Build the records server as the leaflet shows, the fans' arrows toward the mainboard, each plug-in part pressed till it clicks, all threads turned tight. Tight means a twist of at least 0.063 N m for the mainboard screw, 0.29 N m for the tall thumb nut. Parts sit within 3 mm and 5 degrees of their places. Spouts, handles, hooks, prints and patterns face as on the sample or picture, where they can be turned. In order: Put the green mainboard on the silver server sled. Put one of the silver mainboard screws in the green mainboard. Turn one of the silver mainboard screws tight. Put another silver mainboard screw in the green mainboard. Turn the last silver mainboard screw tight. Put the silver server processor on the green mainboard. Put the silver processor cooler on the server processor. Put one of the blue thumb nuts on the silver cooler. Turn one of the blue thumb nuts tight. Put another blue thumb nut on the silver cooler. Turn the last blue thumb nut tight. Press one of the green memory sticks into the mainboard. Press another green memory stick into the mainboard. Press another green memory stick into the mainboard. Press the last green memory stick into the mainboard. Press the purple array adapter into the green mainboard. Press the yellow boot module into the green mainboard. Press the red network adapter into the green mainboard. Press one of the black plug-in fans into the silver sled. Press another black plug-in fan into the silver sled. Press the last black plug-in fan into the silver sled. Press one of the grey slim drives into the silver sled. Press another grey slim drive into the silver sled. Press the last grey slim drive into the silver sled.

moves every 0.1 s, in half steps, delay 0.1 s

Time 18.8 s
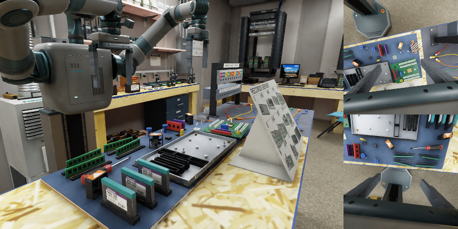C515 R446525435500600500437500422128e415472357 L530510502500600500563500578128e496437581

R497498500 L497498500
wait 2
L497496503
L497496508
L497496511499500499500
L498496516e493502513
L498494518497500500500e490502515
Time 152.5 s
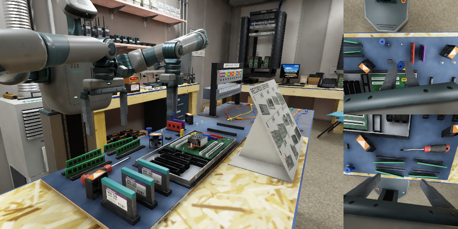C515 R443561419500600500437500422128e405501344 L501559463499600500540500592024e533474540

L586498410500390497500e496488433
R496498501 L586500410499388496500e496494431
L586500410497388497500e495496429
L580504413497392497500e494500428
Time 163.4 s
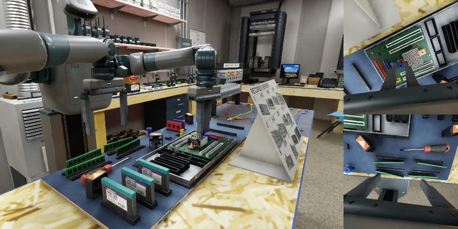C515 R442561419500600500437500422128e405501344 L529569434500600500415500448022e537493519

L499500501500598500500
L499500501500552500500
hold
hold
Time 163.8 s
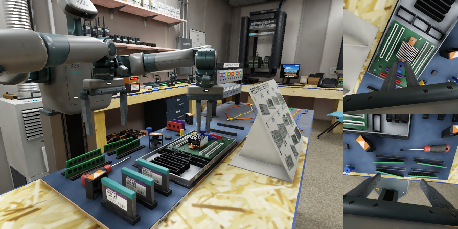C515 R442561419500600500437500422128e405501344 L529569434500600500400500499022e537495519

hold
hold
L497498500500500500510
L497496500500492500508
L497496500500454500500e499492496
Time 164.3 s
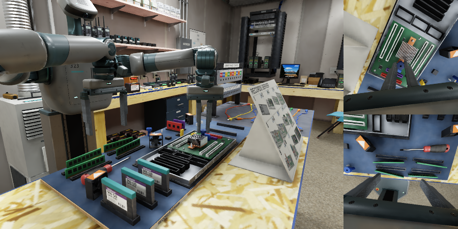C515 R442561418500600500437500422128e404501344 L529569434500600500400500499032e537495519

L499494501499410499500
L499496501499378499500
L499496501500364500500e497488494
L497496500500360500500
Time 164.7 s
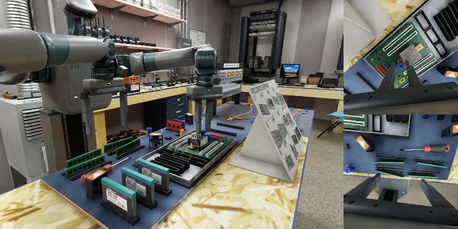C515 R442561419500600500437500422128e405500344 L529569434500600500413500450030e537494519

L497496500500360500500
L497498500500360500500e497488494
L499498501500360500500
L499498501500360500500
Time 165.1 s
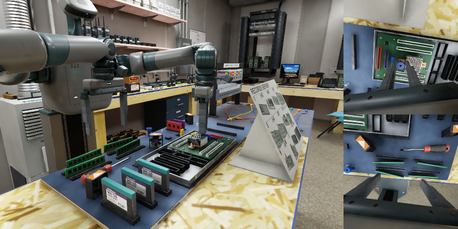C515 R443561418500600500437500422128e405501344 L529569434500600500478500402030e537491518

L499498501500360500500e497488494
L499498501500360500500
L497498500500360500500
L497498500500358500500e496486493
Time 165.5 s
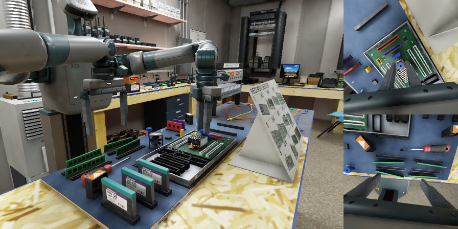C515 R443561418500600500437500422128e405500344 L529569434500600500557500418030e536489518

L497498500500358500500
L499496501500358500500
L497498503500358500500e496484493
L499498501500356500500
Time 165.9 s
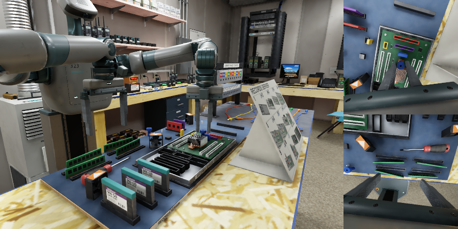C515 R442561418500600500437500422128e405501344 L529569434500600500599500487030e536487518

L499498501500354500500
L497498500500352500500e494482491
L497498500500352500500
L497498500500352500500e493478490
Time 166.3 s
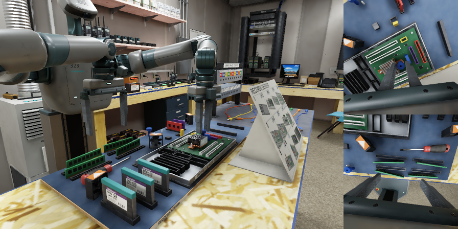C515 R443561419500600500437500422128e405501344 L529569434500600500574500567030e535483518

L499500501500352500500
L499502501500352500500e493482490
L499502501500352500500
L499500501500372500500e492478491
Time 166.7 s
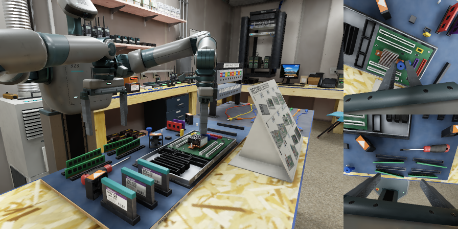C515 R442561419500600500437500422128e405501344 L529569434500600500496500600030e534480516

L499500501500416500500
L499498501
hold
hold
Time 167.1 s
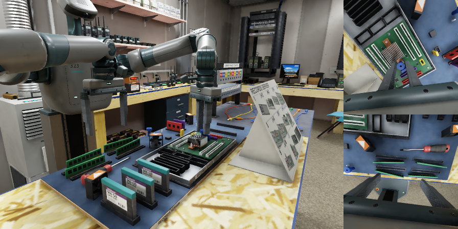C515 R442561418500600500437500422128e405501344 L529569434500600500451500587030e533476515

hold
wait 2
L499496501500512500470
L499496501500528500500
L499496501500568500500
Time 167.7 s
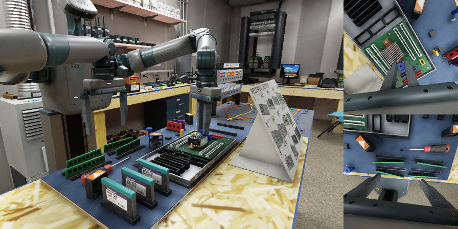C515 R442561418500600500437500422128e405501344 L529569434500600500454500589024e533477515

L499496501499604499500
L499496501499630499500e507522504
L499496501500640500500
L497496500500644500500
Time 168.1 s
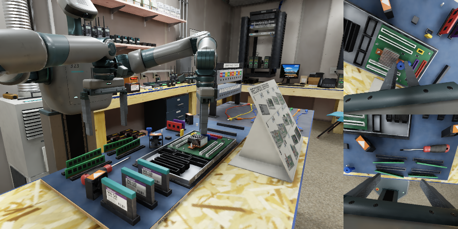C515 R443561418500600500437500422128e404501344 L529569434500600500511500599024e534480516

L497496500500644500500e506522500
L497496500500644500500
L499496501500644500500
L499496501500644500500e504518499
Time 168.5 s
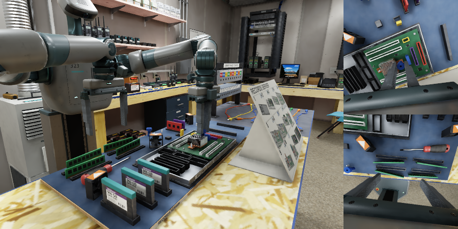C515 R443561419500600500437500422128e405501344 L529569434500600500588500548024e535484517

L499496501500644500500
L497496500500644500500
L497498500500644500500e504522499
L497498500500644500500
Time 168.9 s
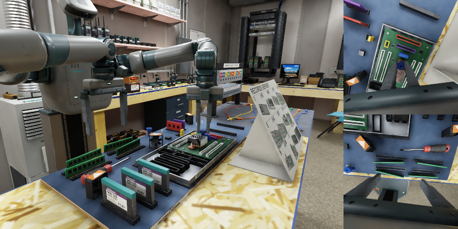C515 R443561418500600500437500422128e405500344 L529569434500600500597500476024e536486518

L497498500500646500500e501512496
L497498500500646500500
L497498500500644500500
L497498500500644500500e503518497
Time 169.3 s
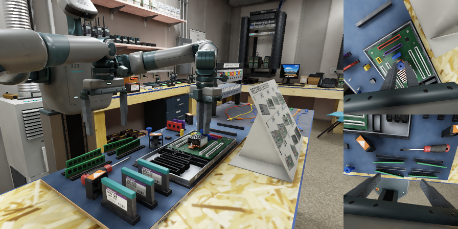C515 R443561419500600500437500422128e405501344 L529569434500600500545500411024e536489518

L497498500500644500500
L499498501500644500500
L499498501500644500500e501514496
L499498501499644499500
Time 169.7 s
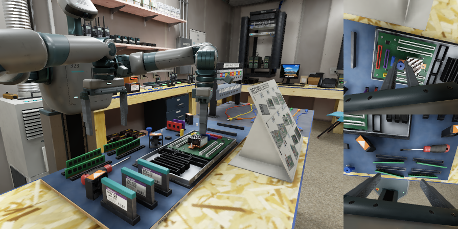C515 R443561419500600500437500422128e405501344 L529569434500600500463500407024e537492518

L497498500499644499500
L497498500499644499500e501512496
L497498500499638499500
L497498500499598499500
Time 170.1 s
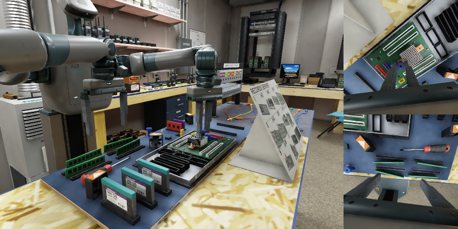C515 R443561418500600500437500422128e404501344 L529569434500600500406500466024e537494519

L499498501500552500500
hold
hold
hold
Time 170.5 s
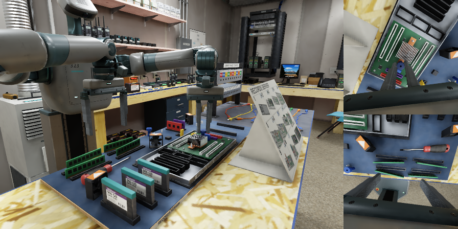C515 R442561418500600500437500422128e405501344 L529569434500600500400500499024e537495519

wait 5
L499496501500500500510
L499494501500492500507
L499494501500454500500
L497494503500410500500e497488494
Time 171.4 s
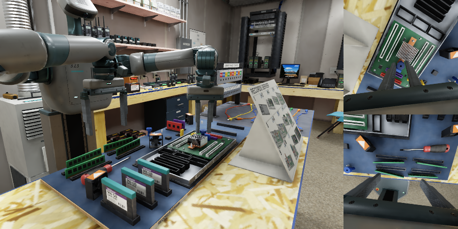C515 R443561419500600500437500422128e405501344 L529569434500600500400500496031e537495519

L497496503500378500500
L499496501500364500500
L497498500500360500500e497488494
L499498501500360500500
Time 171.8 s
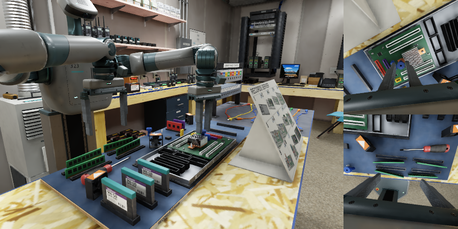C515 R442561419500600500437500422128e405501344 L529569434500600500426499433031e537493519

L499498501500360500500
L497498500500360500500e497488494
L499498501500360500500
L499498501500360500500
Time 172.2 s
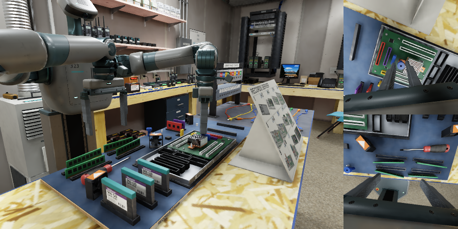C515 R443561419500600500437500422128e405501344 L529569434500600500499500400031e537491519

L497498500500360500500e497490491
L497498500500358500500
L497498500500358500500e496484490
L499496501500360500500
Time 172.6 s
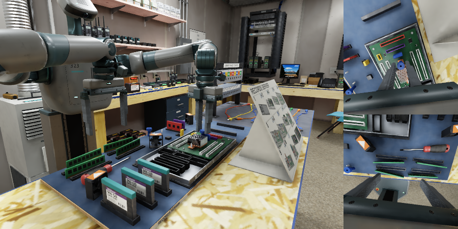C515 R443561418500600500437500422128e405501344 L529569434500600500574500432031e536489519

L499496501500360500500e496484493
L499498501500360500500
L497498500500358500500e494482491
L499498501500356500500
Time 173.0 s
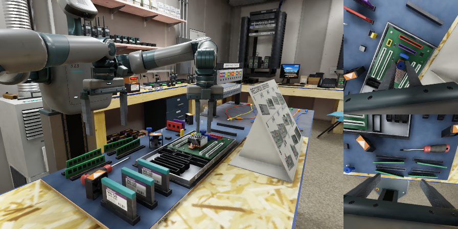C515 R443561419500600500437500422128e405501344 L529569434500600500600500509031e536486518

L497498500500354500500e494482491
L499498501499354501500
L499498501499354501500e494482491
L499500501499352501500
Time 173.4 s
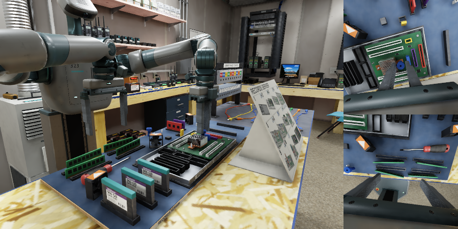C515 R443561418500600500437500422128e405500344 L529569434500600500559500581031e535482517

L497502500500352500500e492478489
L499502501500352500500
L497500500500368500500
L497498503500410500500
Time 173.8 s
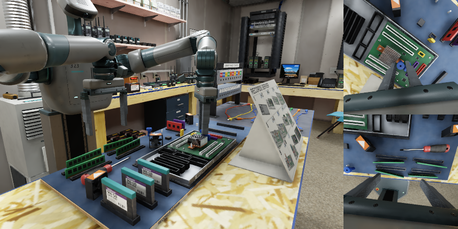C515 R442561418500600500437500422128e405501344 L529569434500600500476500597031e534479516

L499498501
hold
hold
hold
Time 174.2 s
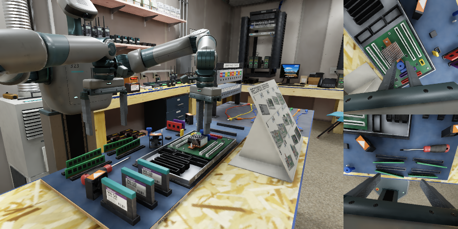C515 R443561419500600500437500422128e405501344 L529569434500600500449500586031e533477516

L497498500500512500469
L497496500500530500500e500502497
L497496500500568500500
L497496500500606500500
L496496501500632500500e507522501
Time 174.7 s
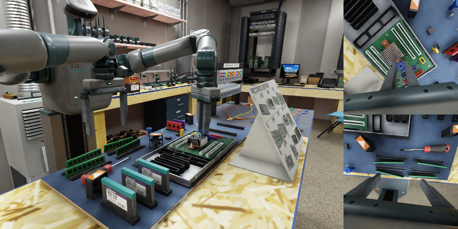C515 R443561418500600500437500422128e405501344 L529569434500600500464500593023e533478516

L497498503500642500500
L497498503500644500500
L497498503500644500500e506522500
L497498503500644500500
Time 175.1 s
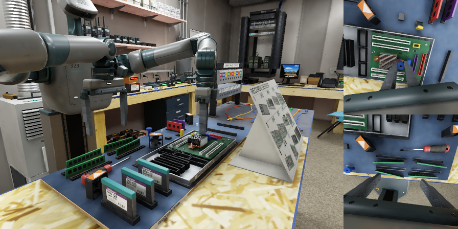C515 R443561418500600500437500422128e405500344 L529570434500600500542500591023e535482517

L497498503500644500500
L497498503500644500500e504520499
L497498503500644500500
L497498503500644500500
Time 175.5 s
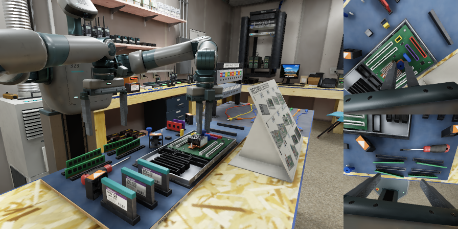C515 R443561418500600500437500422128e405501344 L529570434500600500598500518023e536486518

L497498503500646500500e504520499
L497498503500646500500
L500498503500646500500
L500498503500644500500e503518497
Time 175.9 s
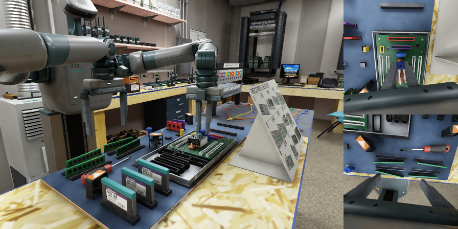C515 R443561418500600500437500422128e405500344 L529570434500600500584500446023e536488518

L500498503499644499500
L500498503499644499500e501510499
L500498503499644499500
L500498503499644499500
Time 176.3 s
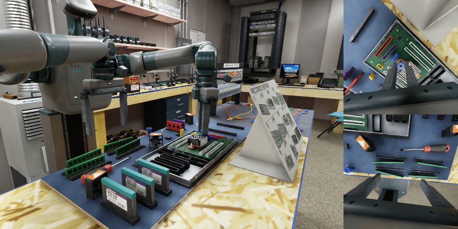C515 R442561418500600500437500422128e405501344 L529570434500600500515500401023e537491518

L499498501499646499500e501514496
L499498501499646499500
L499498501499646499500
L499498501500644500500e501512499
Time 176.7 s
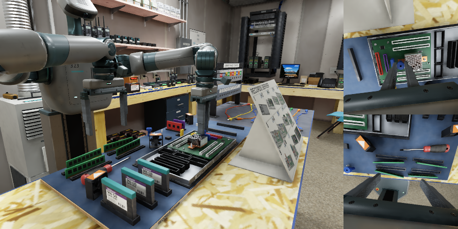C515 R442561418500600500437500422128e405501344 L529570434500600500435500424023e537493518

L499498501500636500500
L499498501500596500500
L499498501500552500500
hold
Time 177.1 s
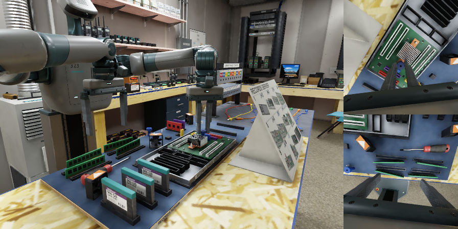C515 R443561418500600500437500422128e405501344 L529570434500600500400500495023e537495519

hold
hold
hold
L499496501500500500510
L499494501500492500507
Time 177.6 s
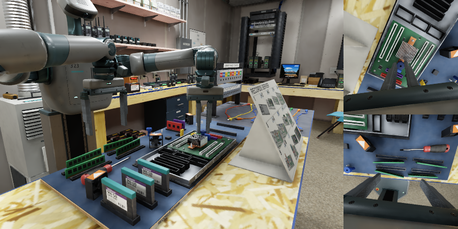C515 R442561418500600500437500422128e405501344 L529570434500600500400500500023e537495519

L499494501500454500500
L497494500500410500500e499490499
L497496500500378500500
L497496500500364500500
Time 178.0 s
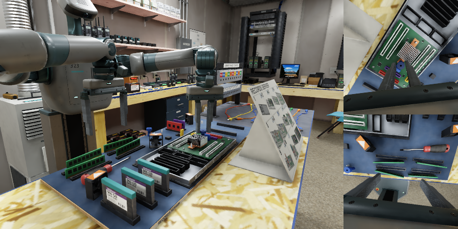C515 R443561419500600500437500422128e405501344 L529569434500600500403500477030e537494519

L497498500500360500500e497488494
L499498501500360500500
L499498501500360500500
L499498501500360500500e497488494
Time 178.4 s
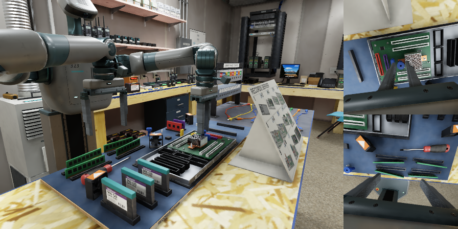C515 R443561419500600500437500422128e405501344 L529569434500600500449500414030e537492519

L499498501500360500500
L499498501500360500500
L497498500500360500500e497488494
L497498500500360500500
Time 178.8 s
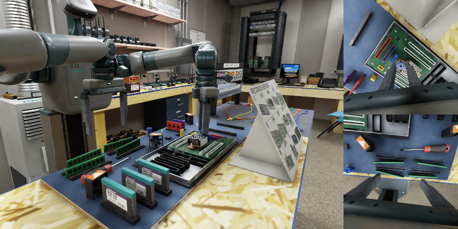C515 R443561418500600500437500422128e405501344 L529569434500600500529500404030e537490519

L497498500500360500500e496484493
L497496500500360500500
L499496501500358500500e496484493
L499498501500356500500
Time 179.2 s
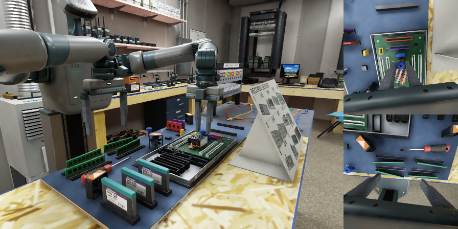C515 R442561419500600500437500422128e405501344 L529569434500600500590500457030e536487518

L499498501500354500500e494482491
L499498501500354500500
L497498500500352500500
L497498500500352500500e494482491
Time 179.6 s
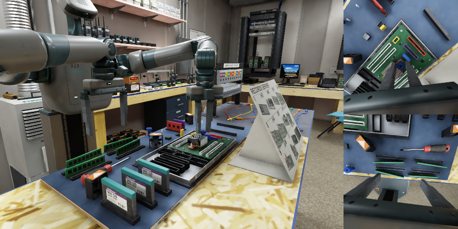C515 R442561419500600500437500422128e405501344 L529569434500600500587500549030e535483517

L499498501500352500500
L499500501500352500500e493478493
L499504501499352501500
L499502501500354500500e493480490
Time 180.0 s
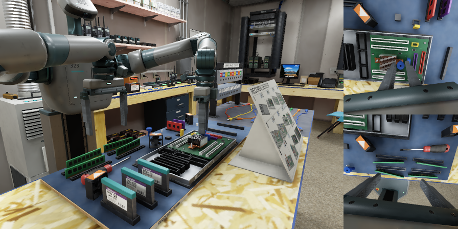C515 R443561418500600500437500422128e405501344 L529569434500600500528500596030e534481517

L497500500500372500500
L496498501500416500500
hold
hold
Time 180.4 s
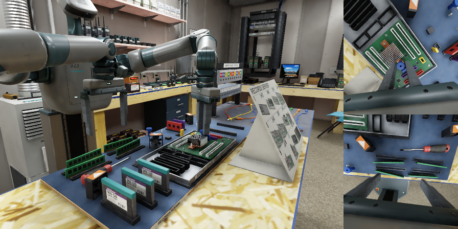C515 R443561418500600500437500422128e405500344 L529570434500600500455500589030e533477516

hold
hold
L500496500500512500470
L500496500500528500500
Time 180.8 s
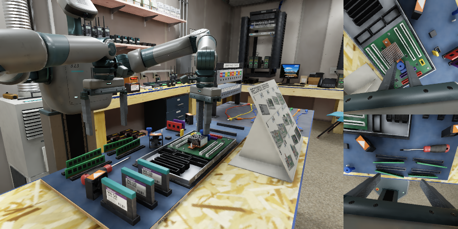C515 R443561419500600500437500422128e405500344 L529570434500600500451500587030e533477516

L499498501500568500500e503512497
L499498501499604499500
L497498500499630499500
L497498500500640500500e506522500
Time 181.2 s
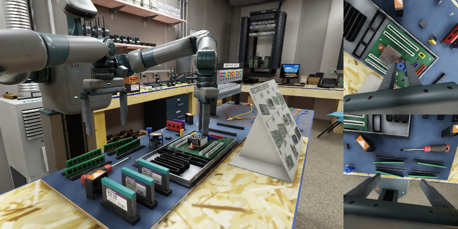C515 R443561418500600500437500422128e405501344 L529569434500600500501500600024e534480517

L496498501501644499500
L497498503501644499500
L497498503501644499500e506524500
L497498503500644500500
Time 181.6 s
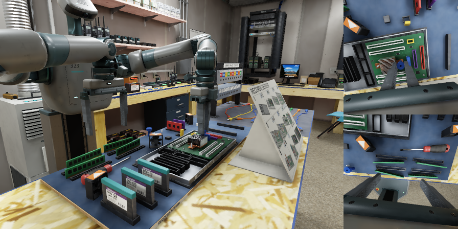C515 R443561418500600500437500422128e405501344 L529569434500600499576500565024e535483518

L497498503501644499500e504520496
L497500503501644499500
L497500503501644499500e503516494
L499500501501644499500
